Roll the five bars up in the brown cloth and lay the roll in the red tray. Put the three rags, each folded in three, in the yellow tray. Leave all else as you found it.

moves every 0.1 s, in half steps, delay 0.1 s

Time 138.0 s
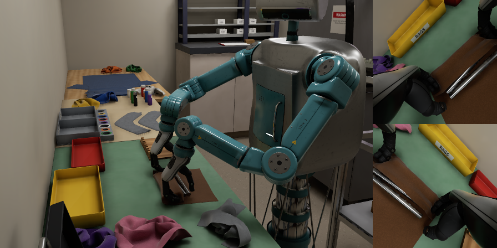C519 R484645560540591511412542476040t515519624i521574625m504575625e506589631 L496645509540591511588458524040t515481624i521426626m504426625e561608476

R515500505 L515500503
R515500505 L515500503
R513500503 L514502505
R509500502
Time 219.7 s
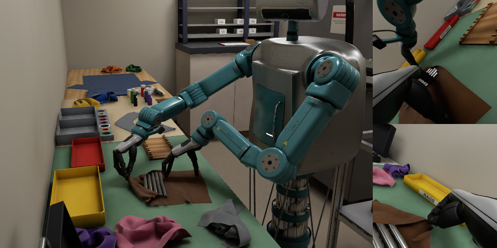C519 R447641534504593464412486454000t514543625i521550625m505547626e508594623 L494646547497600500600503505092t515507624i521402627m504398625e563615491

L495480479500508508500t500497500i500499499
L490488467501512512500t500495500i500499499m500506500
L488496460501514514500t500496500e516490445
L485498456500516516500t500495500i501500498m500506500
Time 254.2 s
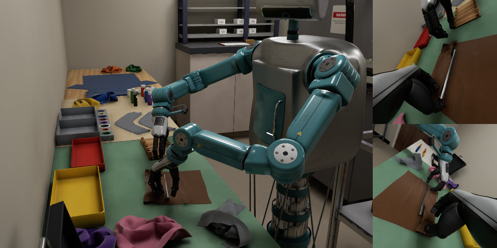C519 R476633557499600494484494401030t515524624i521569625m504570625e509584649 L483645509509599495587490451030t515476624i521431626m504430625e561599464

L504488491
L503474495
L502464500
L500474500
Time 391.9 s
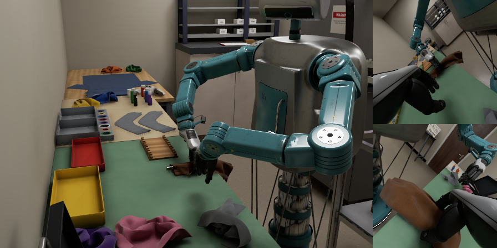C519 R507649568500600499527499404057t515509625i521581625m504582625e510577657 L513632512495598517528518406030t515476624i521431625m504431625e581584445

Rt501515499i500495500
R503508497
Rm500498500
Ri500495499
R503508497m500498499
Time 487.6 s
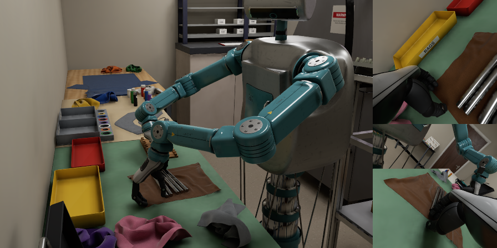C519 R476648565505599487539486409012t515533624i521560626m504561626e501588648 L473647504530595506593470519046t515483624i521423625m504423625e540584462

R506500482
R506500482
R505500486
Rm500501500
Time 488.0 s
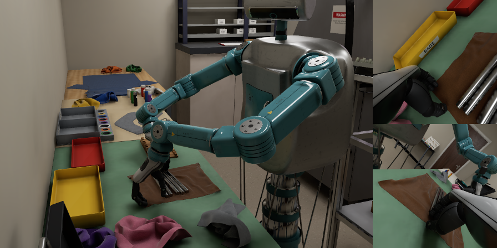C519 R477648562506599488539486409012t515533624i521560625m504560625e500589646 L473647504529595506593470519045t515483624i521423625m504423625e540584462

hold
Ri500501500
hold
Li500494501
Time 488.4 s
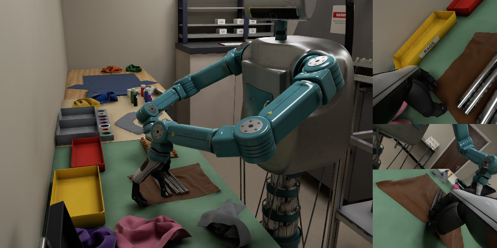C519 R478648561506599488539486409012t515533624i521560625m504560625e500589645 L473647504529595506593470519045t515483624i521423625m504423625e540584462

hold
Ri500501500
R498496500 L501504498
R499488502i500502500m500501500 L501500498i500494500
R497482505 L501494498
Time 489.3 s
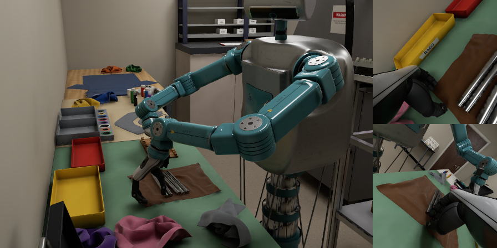C519 R477643562506599488539486409014t515533624i521562626m504561625e500587647 L473644504530595505594470515048t515483624i521418626m504423625e540582462

R482498486502502501500t500498500i500501500 L495496503500530508500
R480500484502502501500t500497500i500502500m500503500 L495498505500534508500
R479500482502502501500i500502500 L495498505500534508500
R480500484502502501500t500497500i500503500m500503500 L497500505502534508500
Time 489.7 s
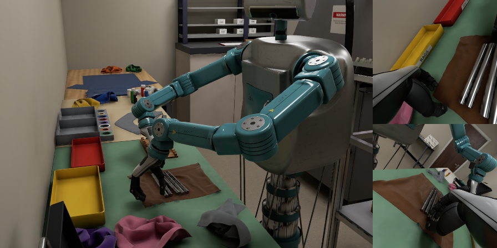C519 R473643559504599489538488408018t515530624i521563625m504564625e498587643 L472644505525597498597475493046t515483624i521422626m504423625e541582460

R482500484502502501500 L497500505502536508500
R480500484502504501500t500497500i500503500m500503500 L495500505502536508500
R480500484 L495498505504534507500
R480502484502502501500t500497500i500503500m500503500 L495498505504534507500
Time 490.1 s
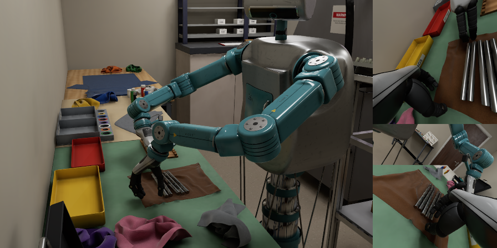C519 R468643556504599491536490407025t515527624i521566625m504567625e496586638 L470643506518598493593481468046t515483624i521422626m504423625e542582458

R481500482502502501500 L495500503504534509500
R481500482502504501500t500497500i500503500m500502500 L497500503504534509500i500501500
R480500484 L497500503506536507500
R480500484502502501500t500497500i500503500m500503500 L495500503505536505500e496494499
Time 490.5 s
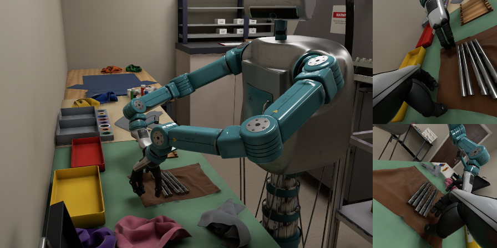C519 R464643552503600492534492406030t515524624i521569625m504569625e495586632 L469643507510599493582488444046t515483624i521423626m504423625e544582457

R480500484502502501500m500502500 L495500503505534505500
R480500484502502501500t500497500i500503500m500503500 L495500503506534507500
R480500484502504501500e491486471 L497500505506536507500
R480502484t501497500i500503500m500503500 L497500503507536504500t500499500m500501500
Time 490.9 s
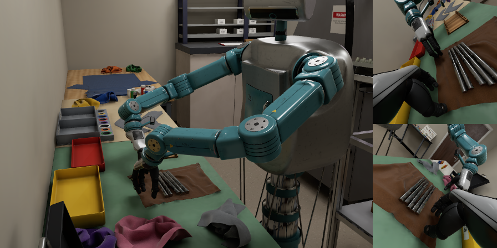C519 R460643549502600494533493406036t515521624i521573625m504572625e493585627 L468643507504600495565494424045t515484624i521423626m504423625e543582458

R479500482502502501500 L495500503507536504500
R480502484504502501500t500497500i500502500m500503500 L495502503507534504500
R482504484502502501500t500498500 L495504503507532504500
R485510487502502501500i500501500 L497510503505530503500
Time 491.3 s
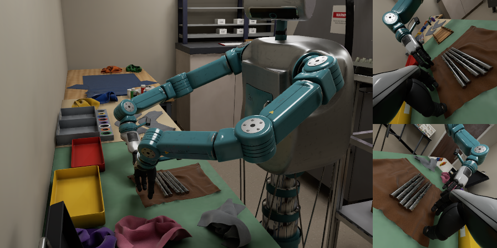C519 R455643545501600496531496405042t515519624i521575625m504575625e492583619 L467643508500600501544500410044t515483624i521423626m504424625e541583461

R489518490t500499500 L497518503502522501500
R493524496 L498524500502512501500
R497524497500502500500 L500524500
R500518498 L500518500500502500500
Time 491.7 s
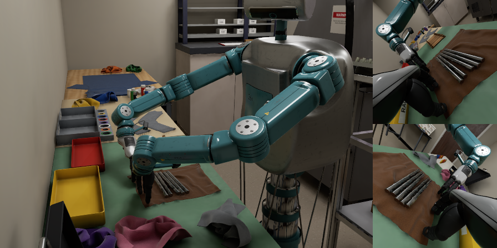C519 R453647544501600497531496405043t515518624i521576625m504576625e493583613 L466647509499600503531504405044t515483624i521423626m504424625e538585466

R500512500 L500512498
R498510500 L500510498
L500512498
hold
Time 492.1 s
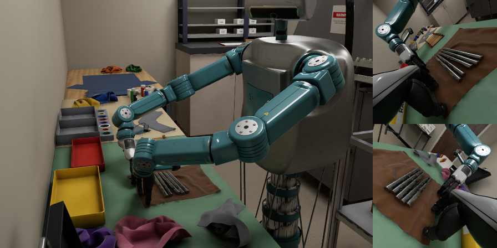C519 R453648543501600497530496405044t515518624i521576625m504576625e494584611 L466649509499600503530503405044t515483624i521423626m504424625e538586468

R500510502
L500512500
hold
hold
R500510500 L500512500t499498501i500503500m500502500
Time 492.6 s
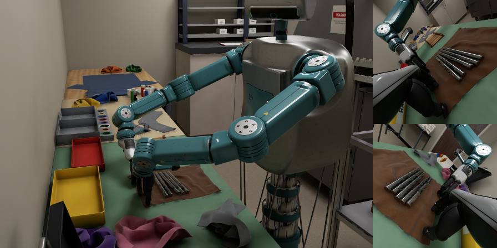C519 R453649543501600497530497405043t515518624i521576625m504576625e493584611 L466649509499600503530503405044t516483624i521423626m504424625e538586468

Rt500505500i500497500m500498500 L500512502t500496500i500505499
R501510498t500510499i500494499m500497499 L499512502t500490499i500508499m500503499
Rt501514498i500492499m500496499 L499512502t501485497i500509498m500505499
R501510496t501513498i500493499m500496499 L499512504
R501508496t501510498i500494499m500496499 Lt500489498i500505499m500504499
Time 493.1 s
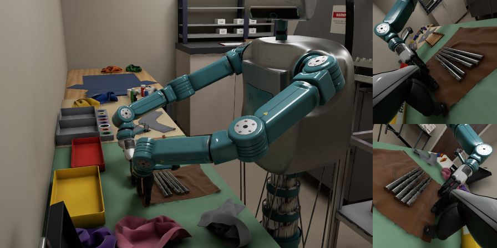C519 R453649543501600497530497405033t515524623i521570625m504574624e493584611 L466649509499600502530502405033t516478624i521431625m504427625e537586468

R503508495t500506499i500495499m500496500 L501508506t500493500i500504500m500504500
Rt500505499i500496499m500496500 L501508504t500495500
R501506498m500497500 L499508504t500496500i500503500m500503500
R501506498t500503500i500497500m500497500 L499508504t500495499i500504499m500504499
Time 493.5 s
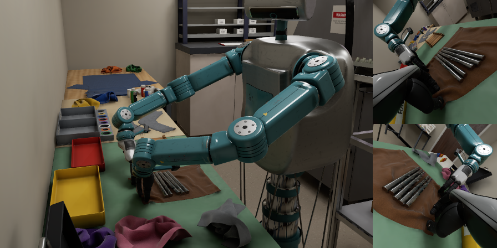C519 R453649542501600497530497405017t516534621i521564623m504569624e494584610 L466649510499600503530503405017t516467622i521437624m504432624e537586469

R501504498t500503500m500497500 L499508504t500495499i500504499m500504500
R501504498i500498500 Li500504499
R501506498t500503500i500497500m500497500 L501506504t500497500m500502500
R501506498m500497500 L500506502t500497500i500502500m500502500
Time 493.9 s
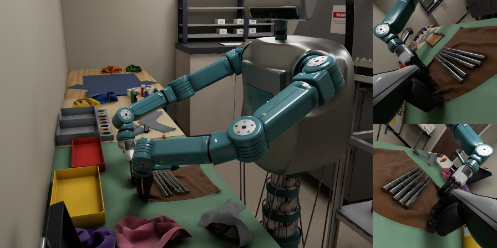C519 R453649541501600497530496405010t516538621i521561623m504565624e494584610 L465649511499600503530503405008t516462621i521441623m504437623e537586469

R501504498t500503500i500497500m500497500 L500506502i500502500
R501506498t500503500i500497500m500497500 L499506502m500502500
R501506498 L499506504t500498500i500502500
R501506498t500503500i500497500m500498500 Lt500497500i500502500m500502501
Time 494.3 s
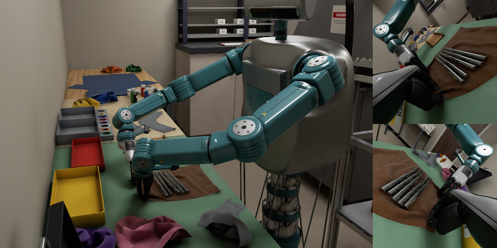C519 R454649541501600496530496405004t516541621i521557623m504562624e494584609 L465649511499600503530503405003t516460621i521444623m504440623e537586470

R501506498m500498500 L499506504i500502500
R501506498t500503499i500497500m500497500 Lt500496499i500503499m500502500
R501506498t500504499 L499508502i500504499m500502500
R501506498i499497499m500497500 L499508502t500496499
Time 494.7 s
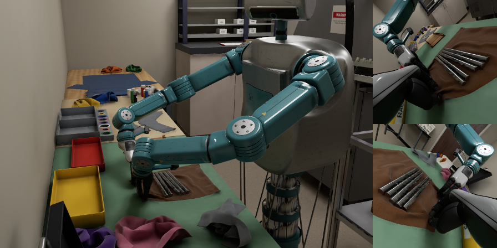C519 R454649540501600496530496405001t516541622i521555624m504559624e494584609 L465649512499600503530503405001t516459622i521444623m504442624e537586470

Rt500505499i499497499
L500508502t500495499
Rt500506498i500496499 Li499504499m500501500
Rm500498499
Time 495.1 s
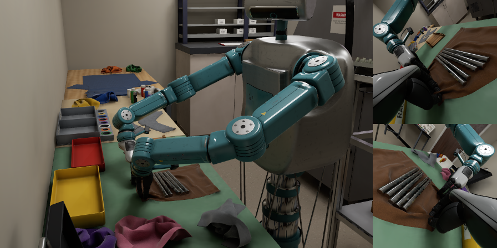C519 R454649540501600496530496405000t516542622i520555624m504557624e494584609 L465649512499600503530503405000t516459622i521445623m504444623e536586470

Rt501509497i500493498m500497499 L500508500t501492497i499506498m500502499
Rt502516493i499489495m500495497 Lt502484493i500512495m500505498
Rt502518492i499488495m501495498 Lt502482492i500513495
Rt502518492i499487495m501495498
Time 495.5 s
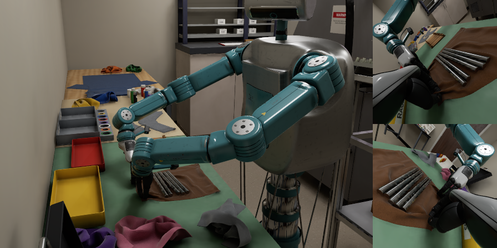C519 R454649540501600496530496405000t516542622i521555624m504555624e494584609 L465649512499600503530504405000t515459622i521445624m504446623e536586470

Ri500487495
Rt502518492 Lt502482492i498513495m500503499
Rt502519492i500487494m500495498
hold
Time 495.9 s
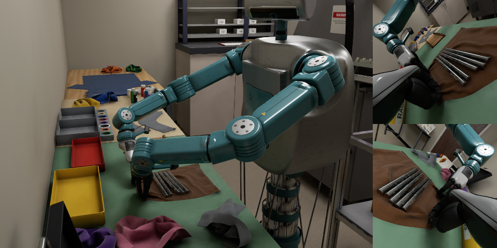C519 R454649540501600496530496405000t516543622i520554624m505555624e494584609 L465649513499600504530504405000t515458622i522446624m504447622e536586471

R502504500500500502500m500494498 L502504500t503481492m501504499
R504498501499500504500i499485494 L504500499499500502500i498513495
R507486504498498507500 L508486500496498507500t504481492
R510474508496498511500t503519491i500485494m500494497 L512474499495498512500t505480491i499514494m500506498
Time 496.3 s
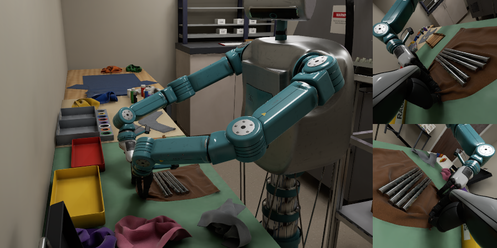C519 R454649540499600496530496405000t515543622i520555624m504554624e494585611 L465649513498600503530504405000t513458622i521447624m504447623e537587470

R516466508495498515500t503519491 L517464502495498515500e527484450
R521464509494498518500 L522462505494496518500i500515493
R523468511492498518500 L528464506494496520500
R528472514493498520500e501488564 L533468509495496522500t504479491
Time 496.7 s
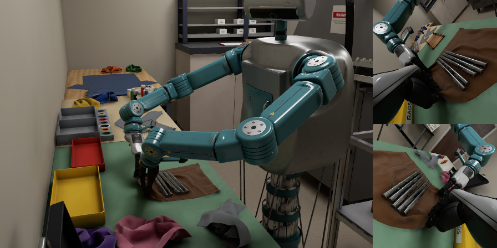C519 R457642541489599493532497405000t516543622i522554625m504553624e493584623 L468642513487599498532503405000t514458622i522448624m504447624e543584460

R532478513493498522500 L536474512493496522500
R534480514491498523500 L538478513491496523500i496513494
R536484514491496523500 L540482513491496523500i496514494m501507497
R539490515491496523500 L541484515493496522500
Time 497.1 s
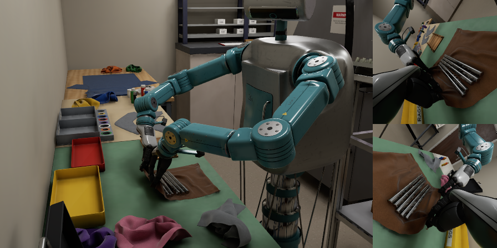C519 R463637544472595487534497406000t516544622i522554624m504554624e494582637 L475636515471595492534503406000t513457622i523448624m504446624e550582451

R539496515491496523500 L543492516491496523500
R539500515491498523500 L543498516491496523500m500508496
R536504514491498521500 L541502515491496523500t506478490i499515493
R534504512492496518500 L534502514493496520500
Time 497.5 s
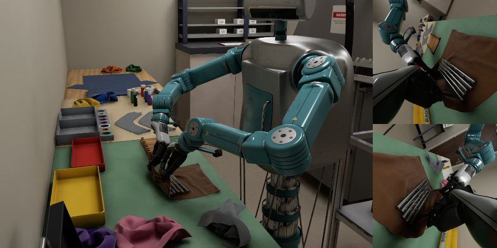C519 R471635547457588480536497407000t515544622i522554625m504554624e498584647 L484634518455588485537503407000t512458623i521448624m504446625e558586447

R523504509495498512500 L525502508495496514500
R512502505498498507500 L514500505498498507500i495512494
R504500501
Lt505480491
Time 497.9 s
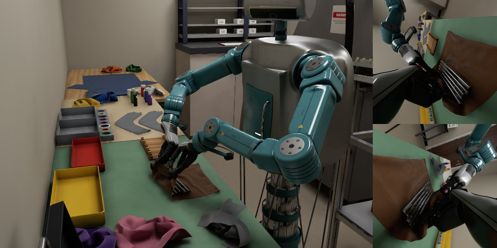C519 R475635549449582476538496408000t515544622i522554625m504554624e502586652 L489634520447582481539504408000t513456622i524450624m504447624e563591447

Li498514494
hold
hold
Li502515493m502508496
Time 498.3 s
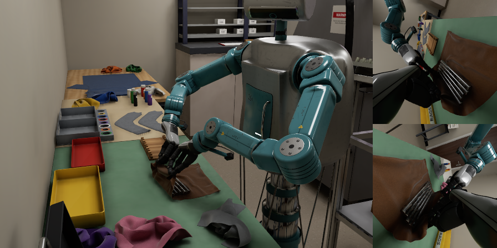C519 R476635549448582475539497408000t515544622i522554625m504554624e502586652 L489634520446582481539504408000t509456622i518449625m503446625e563591447

hold
hold
Lm501509496
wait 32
R502502501499500502500 L502502501499500502500
R505506503 L507506502
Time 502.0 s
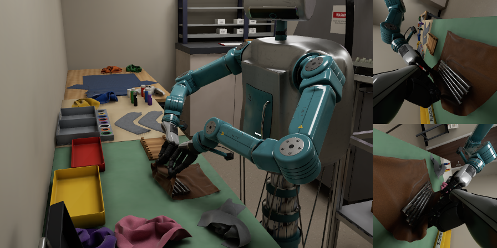C519 R476635549448582475539497408000t515544622i522554625m504554624e502586652 L489634520447582481539504408000t509456622i518449625m504446625e563591447

R512512505497500505500 L514514505499498504500
R518516508498498507500 L518520506498498507500
R523520511496498509500 L521524509496498509500
R524520513496498509500 L523526509495496512500
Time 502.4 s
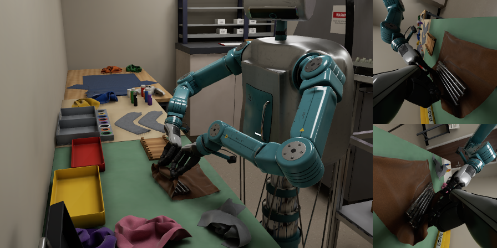C519 R478638550446580474539496408000t515544622i522554625m504554624e504589654 L491636521444580479539504408000t509456622i518449625m504446625e566594448

R523520511496498509500 L523526509496496509500
R521518509496498509500 L520522507496496507500
R514514507 L514516505497498505500
R507508504 L507508504499500504500t509479491
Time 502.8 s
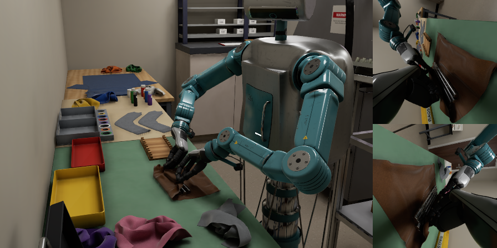C519 R482642552441575470541496409000t515545622i522554625m504554624e509593657 L496641523439575475541503409000t509456622i518449625m504446625e571600451

L502504501
R502500500
hold
hold
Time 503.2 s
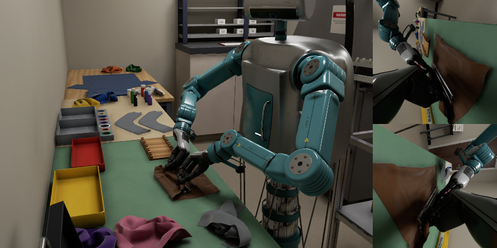C519 R483643552440575470541496409000t515545622i522554625m504554624e510594658 L496643523438574475541504409000t509456622i518449625m504446625e572601451

hold
hold
hold
hold
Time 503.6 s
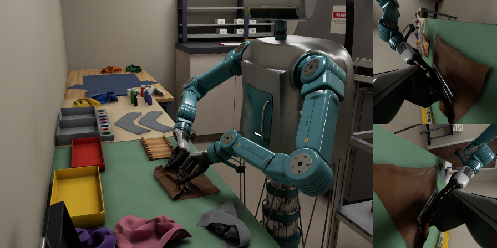C519 R483643552440575470541496409000t515545622i522554625m504554624e510594658 L496643523438574475541504409000t509456622i518449625m504446625e572601451

hold
hold
hold
hold
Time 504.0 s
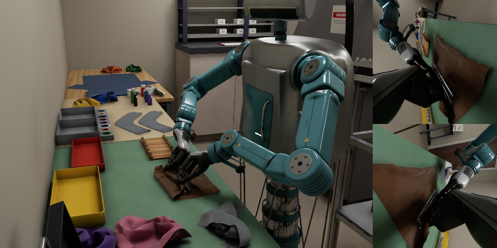C519 R483643552440575470541496409000t515545622i522554625m504554624e510594658 L496643523438574475541504409000t509456622i518449625m504446625e572601451

hold
hold
hold
hold
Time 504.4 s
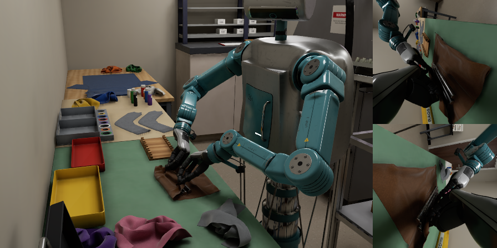C519 R483643552440575470541496409000t515545622i522554625m504554624e510594658 L496643523438574475541504409000t509456622i518449625m504446625e572601451

hold
hold
hold
hold
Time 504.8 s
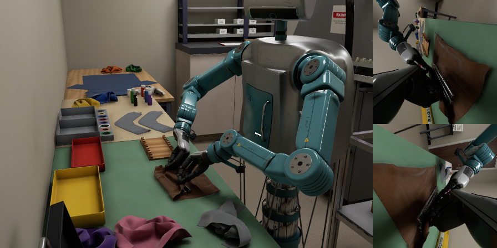C519 R483643552440575470541496409000t515545622i522554625m504554624e510594658 L496643523438574475541504409000t509456622i518449625m504446625e572601451

hold
hold
hold
hold
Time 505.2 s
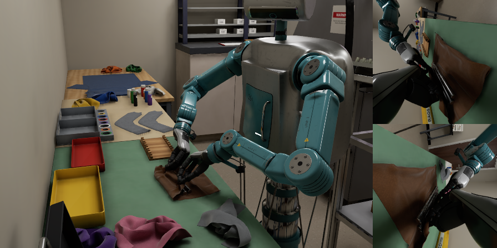C519 R483643552440575470541496409000t515545622i522554625m504554624e510594658 L496643523438574475541504409000t509456622i518449625m504446625e572601451

hold
hold
hold
hold
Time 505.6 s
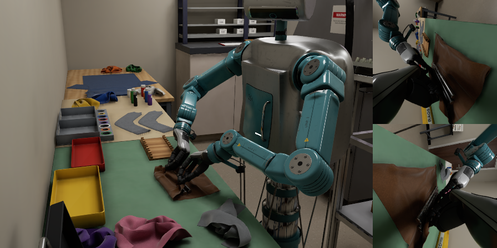C519 R483643552440575470541496409000t515545622i522554625m504554624e510594658 L496643523438574475541504409000t509456622i518449625m504446625e572601451

hold
hold
hold
hold
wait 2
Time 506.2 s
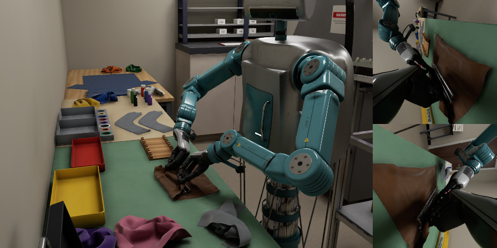C519 R483643552440575470541496409000t515545622i522554625m504554624e510594658 L496643523438574475541504409000t509456622i518449625m504446625e572601451

hold
R500500502 L502500500
R499500502t502515494i498488495m501495498 L501500498t508483493i502512494m500508496
R499500502t501504499i499495498m500499500 L501500496t507493498i502505498m500504498
R497500505t500492502i499503500m500504501 L501500496t506506501i502494500m500496499
R497500505i500503501m500503501 L503500495t505505502i500495501m500499500
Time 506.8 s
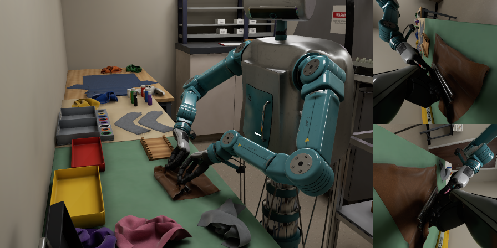C519 R483643553440575470541496409000t515544622i521554625m504554624e510593658 L497643523438574475541504409000t510456622i521449624m504445626e572601451

R497500505t501487502i500508500m500507500 L503500495t505512502i500490501m500494500
R497500505t500494501i500503500m500502500 L503500495t502506502i500495501m500498501
R497500505t500493501i500506500m500506500 L503500495t500508500i500493500m500494500
R499500504t500499500i500501500m500502500 L503500495t500501500i500500499m500499500
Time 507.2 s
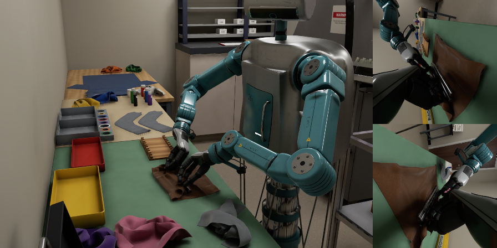C519 R483643554440575470541496409012t515533624i521560625m504560625e510593659 L497643522438574475541504409010t516466624i521440626m504441626e573600450

R499500506t500494500i500506500m500506500 L503498495t500505500i500495500m500494500
R501498506t500499500i500501500m500501500 L505498497t500501500i500499500m500499500
R508492506t500494500i500506500m500506500 L510492500t500506500i500494501m500494500
R514486505t500499500i500501500m500501500 L515486501t500501500i500499500m501500500
